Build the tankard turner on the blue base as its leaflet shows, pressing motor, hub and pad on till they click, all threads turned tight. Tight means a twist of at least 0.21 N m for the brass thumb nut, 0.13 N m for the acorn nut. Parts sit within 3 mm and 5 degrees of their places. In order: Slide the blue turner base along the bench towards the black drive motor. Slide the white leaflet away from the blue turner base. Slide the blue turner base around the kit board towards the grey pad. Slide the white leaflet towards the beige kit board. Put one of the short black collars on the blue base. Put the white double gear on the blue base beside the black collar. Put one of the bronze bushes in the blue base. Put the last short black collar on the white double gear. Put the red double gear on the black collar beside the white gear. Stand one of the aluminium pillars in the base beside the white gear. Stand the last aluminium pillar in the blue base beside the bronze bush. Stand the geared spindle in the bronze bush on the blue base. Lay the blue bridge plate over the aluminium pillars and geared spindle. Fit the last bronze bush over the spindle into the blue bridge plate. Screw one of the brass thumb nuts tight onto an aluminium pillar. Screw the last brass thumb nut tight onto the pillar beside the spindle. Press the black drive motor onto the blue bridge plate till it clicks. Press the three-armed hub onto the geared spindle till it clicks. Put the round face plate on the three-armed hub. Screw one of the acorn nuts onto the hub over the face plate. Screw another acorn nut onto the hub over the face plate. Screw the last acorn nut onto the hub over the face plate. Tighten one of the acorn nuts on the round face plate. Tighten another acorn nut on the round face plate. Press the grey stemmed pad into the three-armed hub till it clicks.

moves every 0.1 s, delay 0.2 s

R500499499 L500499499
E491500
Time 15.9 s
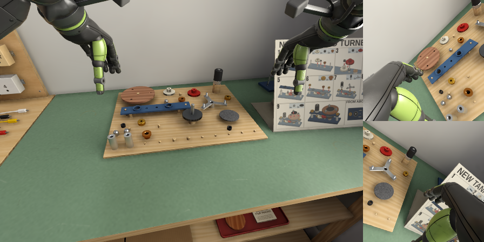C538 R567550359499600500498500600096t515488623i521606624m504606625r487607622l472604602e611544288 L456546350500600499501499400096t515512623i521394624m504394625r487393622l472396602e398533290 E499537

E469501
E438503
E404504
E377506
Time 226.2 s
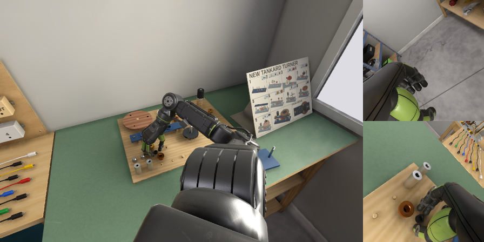C540 R472644371500600500419500442023t515528625i523566625m506566626r490540566l479539560e544603339 L409579120500600500590500543041t515481624i521425625m504425625r487425621l472424609e480582103 E430540

hold
Rt500506500i500495500m500494500
R499499500
hold
Rt500505500i500494500m500494500
Rt500505500i500495500m500494500
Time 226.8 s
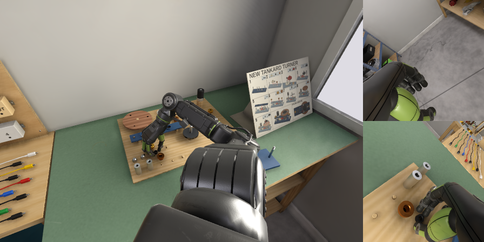C541 R472644371500600500419500442014t515532625i523561626m506561626r490540566l479539560e544603339 L409579120500600500590500543041t515481624i521425625m504425625r487425621l472424609e480582103 E430540

Rt500505500i500494500m500494500
Rt500503499i500498499m500498499
Rt501509496i499497498m500497497r500500498l500500498
Rt501515494i499495497m500495496r500500497
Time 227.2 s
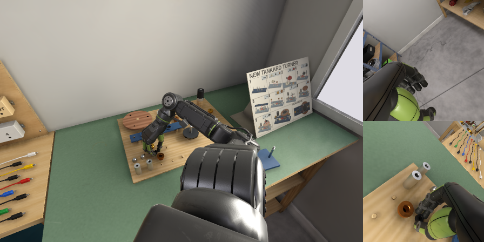C540 R472644371500600500419500442009t515533625i524558626m506557627r490540566l479539560e544603339 L409579120500600500590500543041t515481624i521425625m504425625r487425621l472424609e480582103 E430540

Rt501516495i499494498m500493497l501500497
Rt501514496i499493498m500493497r500500497l501501497
Rt501513496r500500497
Ri498492497m499492496r500500497l501500498
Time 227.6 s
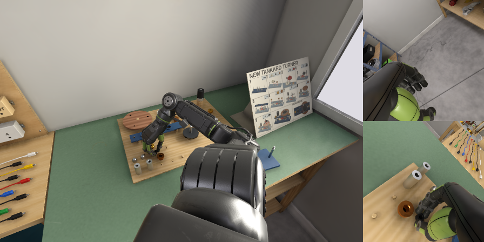C541 R472644371500600500419500442007t515536624i524558625m506558626r490540563l479539557e544603339 L409579120500600500590500543041t515481624i521425625m504425625r487425621l472424609e480582103 E430540

Rr500500497l500500498
hold
Ri498494498r500501497l500500498
hold
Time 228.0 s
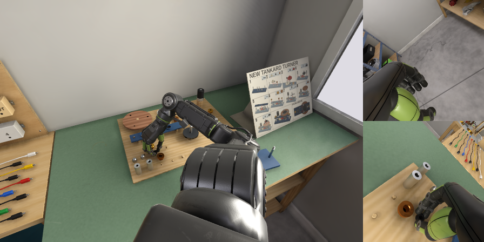C541 R472644371500600500419500442007t515536624i524557625m506558625r490540560l479540554e544603339 L409579120500600500590500543041t515481624i521425625m504425625r487425621l472424609e480582103 E430540

Rm500493497l500501498
hold
R500497500r499501499
R500488500
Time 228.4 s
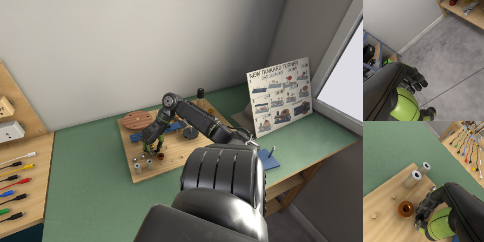C541 R472644371500600500419500442007t515536624i523558625m506558625r491541558l479540552e544603339 L409579120500600500590500543041t515481624i521425625m504425625r487425621l472424609e480582103 E430540

R505479499500501499500l500501499
R520477496500504499500r500501499
R536481493500508500500
R549486491500511500500
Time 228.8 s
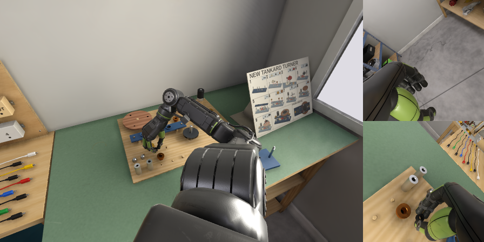C541 R476637370501600500417501444007t515536624i523558625m506558625r490542557l478541551e547602338 L409579120500600500590500543041t515481624i521425625m504425625r487425621l472424609e480582103 E430540

R555489491500512500500
R556491491500513500500
R555491490499515499500
R555491490499520499500
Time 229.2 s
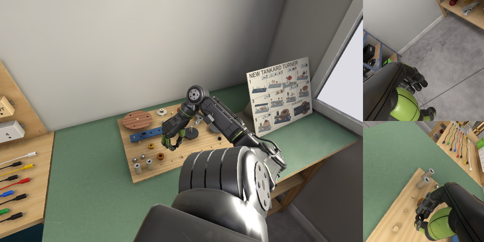C540 R498632367500600501408500460007t515536624i523558625m506558625r490542556l478542551e561605324 L409579120499600500590501543041t515481624i521425625m504425625r487425621l472424609e479582103 E430540

R554492491500524499500
R551492492500528500500
R549492492499533500500
R544493492499534499500
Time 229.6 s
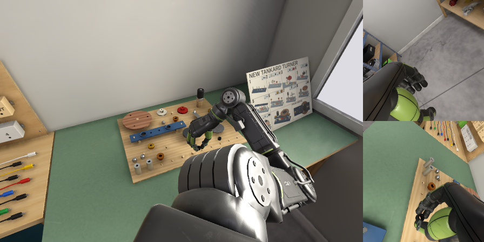C540 R522628363500600501400500494007t515536624i523558625m506558625r490542556l478542551e571608305 L409579120499600500590501543041t515481624i521425625m504425625r487425621l472424609e479582103 E430540

R539494493500534499500
R538494494500535500500
R538494494500535500500
R538494494500534499500
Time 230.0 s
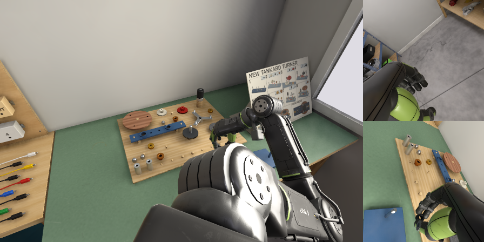C540 R540625360500600500411500545007t515536624i523558625m506558625r490542556l478542551e573609287 L408579120500600500590501543041t515481624i521425625m504425625r487425621l472424609e479582104 E430540

R537494494500533499500t500513496r500501499
R534494495500531500500
R528497496500526500500e494504483
R517505498500516499500
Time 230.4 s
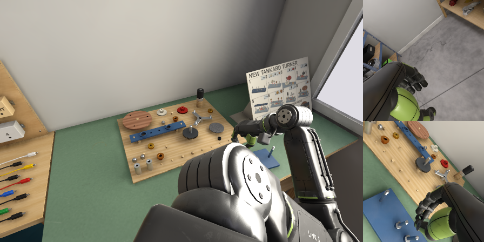C540 R557623357500600500443500582007t515536624i523558625m506558625r490543556l478542551e572610275 L408579120500600500590500543041t515481624i521425625m504425625r487425621l472424609e479582104 E430540

R507511500500507499500
hold
hold
R499500501500500500500
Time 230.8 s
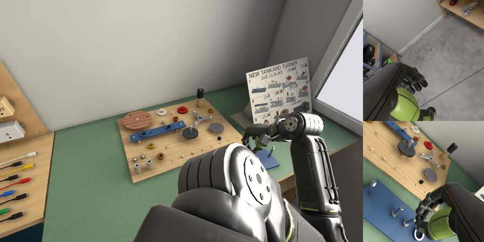C540 R562625356500600500457500590007t515535624i523558625m506558625r490543556l478542551e570612271 L408579120500600500590500543041t515481624i521425625m504425625r487425621l472424609e479582104 E430540

hold
R499501501
R499503501502500501500
R499505501504500501500
R499505500504500501500
R499505500503500501500
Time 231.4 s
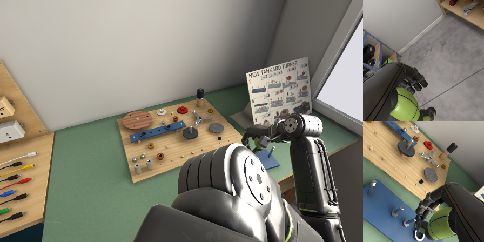C540 R562626356499600502457498590007t515535624i523558625m506558625r490543556l478542551e568613270 L408579120500600500590500543041t515481624i521425625m504425625r487425621l472424609e479582104 E430540

R500505501
R500506501501500501500
R499506501
R499506501
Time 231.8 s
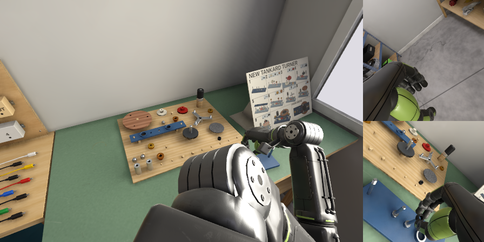C540 R562629356498600506457494590007t515536624i523558625m506558625r490543556l478542551e566615268 L408579120500600500590500543041t515481624i521425625m504425625r487425621l472424609e479582104 E430540

R499506501
R499505501e493506501
R499505501e492507501
R499506501e494505500
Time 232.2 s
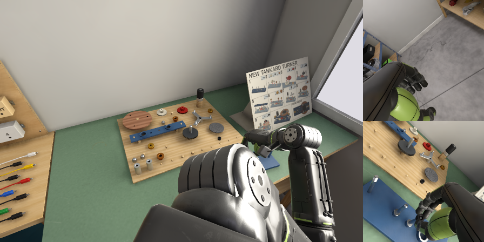C540 R562631356497600506457493590007t515535624i523558625m506558625r490543556l478542551e564617267 L408579120500600500590500543041t515481624i521425625m504425625r487425621l472424609e479582104 E430540

R499506501e495504500
R499506501e494505500
R499505501e494505500
R499505501e495504500
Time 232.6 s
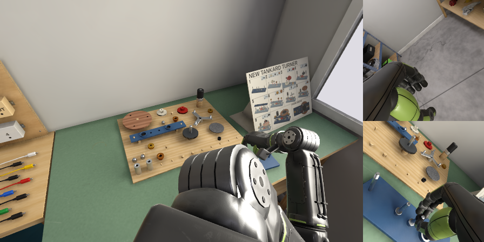C540 R562634356497600506457493590007t515535624i523557625m506558625r490543556l478542551e561619268 L408579120500600500590500543041t515481624i521425625m504425625r487425621l472424609e479582104 E430540

R499506501e495504500
R499506501e494505500
R499506501e494505500
R499505501e495504500
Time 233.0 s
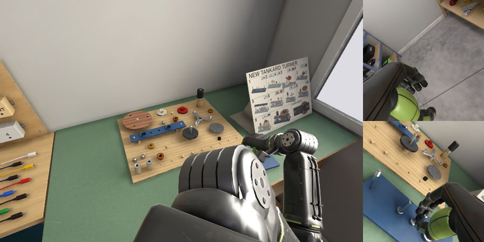C540 R561637356497600506457493590007t514535624i523557625m506558625r490543556l478542551e559621268 L408579120500600500590500543041t515481624i521425625m504425625r487425621l472424609e479582104 E430540

R499505501e494504500
R499506501e494504500
R499506501e494504500
R499505501e494504501
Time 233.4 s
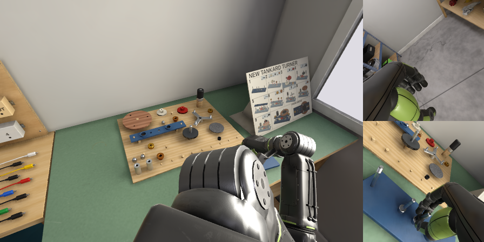C540 R561639356497600506457493590007t514535624i523557625m506558625r490543556l478542551e556622268 L408579120500600500590500543041t515481624i521425625m504425625r487425621l472424609e479582104 E430540

R499505501e494504501
R499505501
R499500501
hold
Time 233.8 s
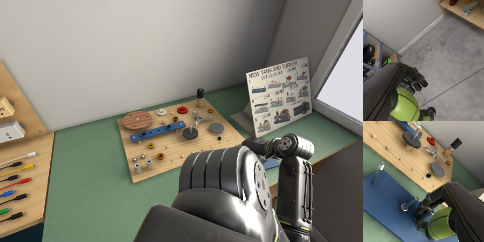C540 R561641356497600507457493590007t514535624i523557625m506558625r490543556l478542551e554624269 L408579120500600500590500543041t515481624i521425625m504425625r487425621l472424609e479582104 E430540

hold
hold
hold
hold
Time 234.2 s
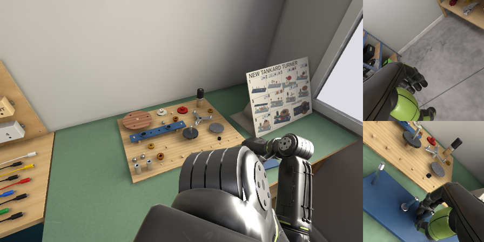C540 R561641356497600506457493590007t515535624i524557625m506558626r490543556l478542551e555624269 L408579120500600500590500543041t515481624i521425625m504425625r487425621l472424609e479582104 E430540

Rt502512496i500495499m500494498
Rt501505498i500498499m500497499
Rt500499500i500501500m500501500
Rt500497500i499503500m500503500
Rt500496500i500505500m500505500
R500500501t500486500i501515500m500514500r500498504l500499503
Ri500514500r500499503
Rt501491500i500510500r500498507l501498506
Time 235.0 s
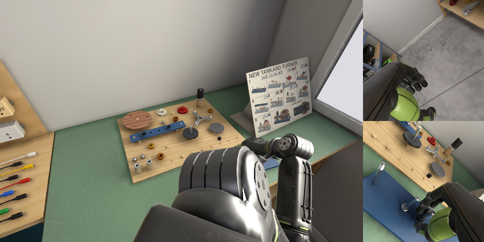C540 R561641356497600506457493590019t514530624i524563625m506565626r490543556l478541551e555624269 L408579120500600500590500543041t515481624i521425625m504425625r487425621l472424609e479582104 E430540

Rm500502500r500499504
Rl500500503
Rr500500502l500500502
Rr500500502l500500502
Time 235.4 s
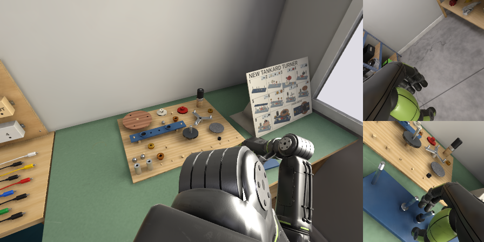C540 R562641356497600506457493590037t515520624i524573625m506573626r490541563l478540557e555624269 L408579120500600500590500543041t515481624i521425625m504425625r487425621l472424609e479582104 E430540

R499499501
R499492501r500500502e499501504
R499482501r500500502e502500507
R499473502e509496509
R498468504
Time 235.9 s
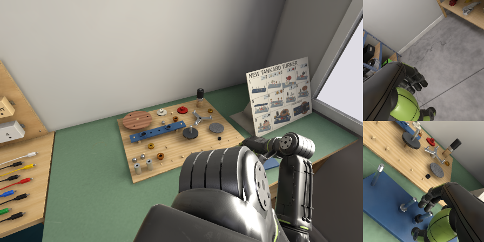C540 R561637356497600507457493590037t515520624i524573625m506573626r490540565l478540559e555624271 L408579120500600500590500543041t515481624i521425625m504425625r487425621l472424609e479582104 E430540

R493472518500501500500
R487484535
R482493548499502500500
R480500553
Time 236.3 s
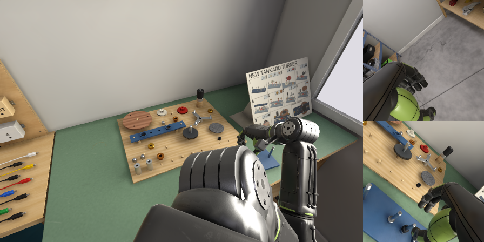C540 R559626364497600507458493590037t515520624i524573625m506573626r490541566l478540559e560621281 L408579120500600500590500543041t515481624i521425625m504425625r487425621l472424609e479582104 E430540

R479502554499502499500
R479503553499503499500e493496546
R479502552
R477502553500502500500
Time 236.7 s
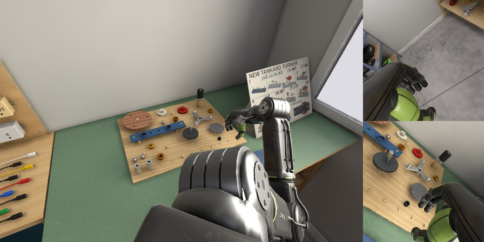C540 R550627386498600504461495592037t515520624i524573625m506573626r490541566l478540559e560619300 L408579120500600500590500543041t515481624i521425625m504425625r487425621l472424609e479582103 E430540

R473503550500503500500
R469503548500503499500
R465503544500503499500
R461503541
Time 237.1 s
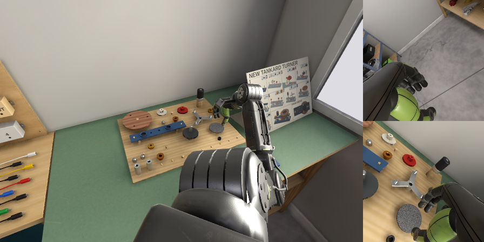C541 R539628407499600503464497593037t515520624i524573625m506573626r490541566l478540559e555614319 L408579120500600500590500543041t515481624i521425625m504425625r487425621l472424609e479582103 E430540

R457503536501502500500
R453502532500503500500
R450502527500503500500
R447503523500502500500
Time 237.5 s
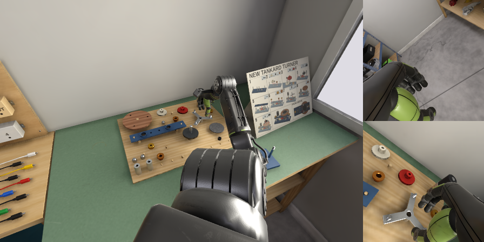C541 R521629423499600502467498594037t515520624i524573625m506573626r490541566l478540559e546609333 L409579120500600500590501543041t515481624i521425625m504425625r487425621l472424609e479582103 E430540

R446503520500502500500
R446503518500502500500
R445503517500502500500
R445503517500502500500
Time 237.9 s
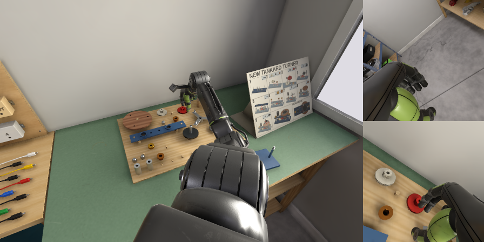C541 R499631432500600501470499595037t515521624i524573625m506573626r490541566l478540559e534604343 L409579120500600500590501543041t515481624i521425625m504425625r487425621l472424609e479582103 E430540

R449502517500502501500
R454502515500502501500
R467506509
R483511504
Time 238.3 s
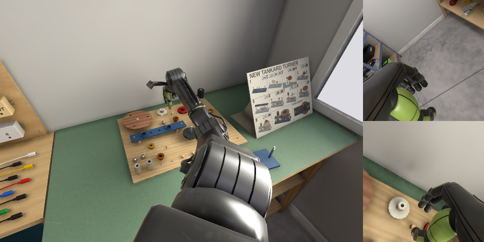C541 R477632439500600500473500596037t515520624i524573625m506573626r490541566l478540559e519597350 L409579120500600500590500543041t515481624i521425625m504425625r487425621l472424609e480582103 E430540

R494510500
R498504499
hold
R499499499500500500500
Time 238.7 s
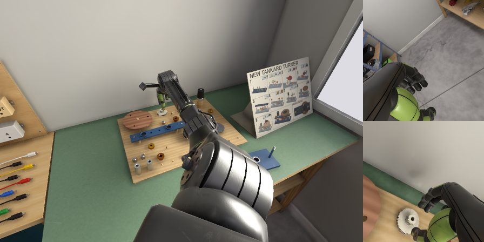C541 R473635441500600500473500596037t515520624i524573625m506573626r490541566l478540559e515597350 L409579120500600500590500543041t515481624i521425625m504425625r487425621l472424609e480582103 E430540

R499500499t500504500i500497500m500496500
R498506499t500503500i500499500m500498499
R496513499i500498500m500497500
R496515499t500503499i500499500m500498499
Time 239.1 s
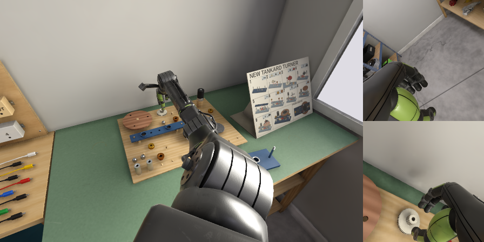C541 R472637440500600500473500596033t515523624i524571625m506570625r490541566l478540559e514597350 L409579120500600500590500543041t515481624i521425625m504425625r487425621l472424609e480582103 E430540

R498514499t500501500i500498500m500499500
R500508499t500504500m500499500
R501503499t500500501i500498500
Rt500503500i500498500m500498500
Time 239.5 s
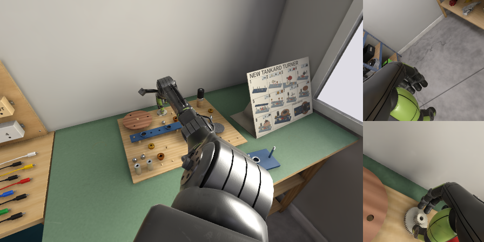C541 R471643440500600500473500596029t515525624i524570625m506569625r490541566l478540559e513598349 L409579120500600500590500543041t515481624i521425625m504425625r487425621l472424609e480582103 E430540

Rt499499500i500499500m501500500
Rt499503500i500497500m500497500
Rt500504500i500496500m500496500
Ri500496500m500495500
Rt500505500i500496500m500495500
